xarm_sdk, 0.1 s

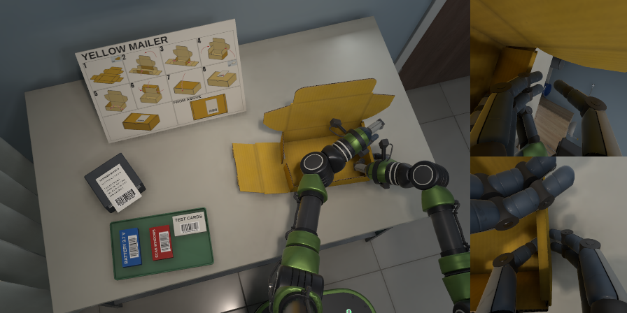R 550 -141 831, 53 1 -85, 2 -100 0, 6, tips 0 -14 145, 12 8 145, -12 9 145. L 610 -154 909, 41 -73 -55, 26 -48 84, 16, tips 0 17 145, 12 -18 147, -12 -15 148. Base. Camera 158 316 2144, 33 -6 -94, -14 -99 1
right.set_servo_cartesian([549.9, -140.9, 831.0, 179.9, -32.2, 1.5])
right.set_gripper_position(38)
right.move_thumb(0.0, -14.4, 145.0)
right.move_index(11.5, 8.1, 144.7)
right.move_middle(-11.5, 8.6, 145.2)
left.set_servo_cartesian([610.2, -154.4, 909.4, 123.2, -0.4, 29.2])
left.set_gripper_position(109)
left.move_thumb(0.0, 16.6, 145.0)
left.move_index(11.5, -17.9, 147.2)
left.move_middle(-11.5, -15.4, 147.5)
base.move(0.0, 0.0, 0.0)

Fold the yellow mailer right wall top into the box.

right.set_servo_cartesian([550.4, -142.6, 829.7, 179.9, -32.1, 1.4])
right.set_gripper_position(0)
right.move_thumb(0.0, -9.6, 143.5)
right.move_index(11.5, 3.3, 142.9)
right.move_middle(-11.5, 6.3, 144.5)
left.set_servo_cartesian([600.5, -115.2, 921.3, 123.5, -1.3, 28.7])
left.set_gripper_position(298)
left.move_thumb(0.0, 16.9, 145.0)
left.move_index(11.5, -37.5, 150.2)
left.move_middle(-11.5, -51.9, 149.1)
